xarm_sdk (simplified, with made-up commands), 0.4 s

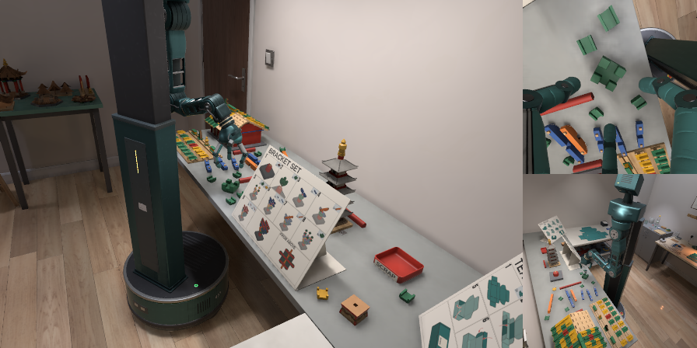R 43 -295 134, 0 0 -100, -13 99 0, 84, tips 0 -50 152, 43 25 152, -43 25 152. Base. Camera -997 -1025 729, 78 43 -45, 51 -86 5
arm.set_servo_cartesian([43.2, -294.9, 133.6, 179.9, 0.0, -172.8])
arm.set_gripper_position(481)
arm.move_thumb(0.0, -50.5, 152.4)
arm.move_index(43.1, 24.9, 152.0)
arm.move_middle(-43.4, 25.1, 152.0)
base.move(0.0, 0.0, 0.0)

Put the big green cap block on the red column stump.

arm.set_servo_cartesian([43.1, -294.9, 93.9, 179.9, 0.0, -172.7])
arm.set_gripper_position(482)
arm.move_thumb(0.0, -50.7, 152.4)
arm.move_index(43.6, 24.7, 152.0)
arm.move_middle(-43.9, 24.9, 152.0)
